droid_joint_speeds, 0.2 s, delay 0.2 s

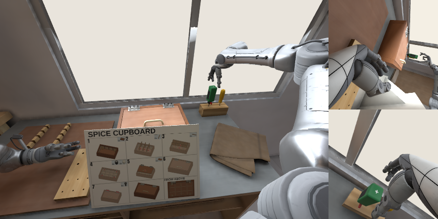R joints 96 86 -108 72 98 -44 25, 700 -674 256, 0 0 -100, 95 -31 0, 87, tips 9 -7 134, 23 109 136, 6 85 133, -11 43 71. L joints 39 38 -18 72 124 -83 62, 647 158 136, -46 -83 32, -47 54 70, 24, tips 15 -30 134, 26 -70 135, 6 -70 136, -11 -44 71. Torso joints 677. Base. Head -26 35. Camera 135 -40 593, 73 -36 -58, -44 -90 0

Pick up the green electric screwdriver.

[0.00, 0.00, 0.00, 0.00, 0.00, 0.00, 0.00, 0.00, 0.000, 0.000, 0.000, 0.005, 0.002, 0.001, 0.000, 0.005, -0.002, 0.000, 0.000, 0.000, 0.00, 0.00, 0.00, 0.00, 0.00, 0.00, 0.00, 0.77, 0.000, 0.000, 0.000, 0.000, 0.000, 0.000, 0.000, 0.000, 0.000, 0.000, 0.000, 0.000, 0.000, 0.000, 0.000, 0.00, 0.00, 0.00]
